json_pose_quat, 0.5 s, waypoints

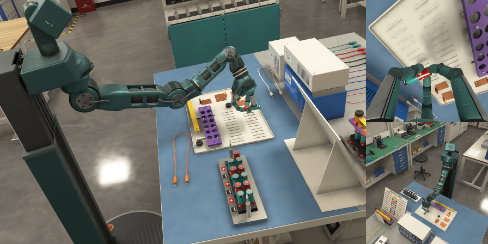R 673 -38 77, 2 8 -100, -31 95 7, 18, tips 0 -17 153, 12 7 151, -17 10 153. Base. Camera 202 -1139 880, 15 81 -57, 94 -29 -18
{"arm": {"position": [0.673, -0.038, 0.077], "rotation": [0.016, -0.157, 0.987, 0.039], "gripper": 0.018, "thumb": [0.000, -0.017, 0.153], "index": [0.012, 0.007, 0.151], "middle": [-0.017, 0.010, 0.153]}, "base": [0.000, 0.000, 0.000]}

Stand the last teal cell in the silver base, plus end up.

{"arm": {"position": [0.654, -0.133, 0.150], "rotation": [0.163, -0.165, 0.951, 0.207], "gripper": 0.002, "thumb": [0.000, -0.005, 0.147], "index": [0.002, 0.002, 0.146], "middle": [-0.003, -0.001, 0.144]}}
